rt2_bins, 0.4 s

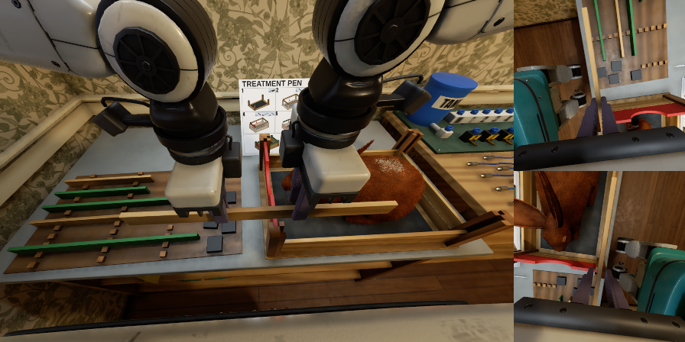R 297 -87 1060, 0 0 -100, -100 0 0, 26. L 297 54 1045, 0 1 -100, 100 0 0, 9. Base. Head -3 50. Camera 147 -4 1341, 64 -3 -77, -5 -100 0

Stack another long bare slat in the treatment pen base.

0 128 138 110 128 128 128 203 128 128 128 128 128 128 254 128 128 128 128 128
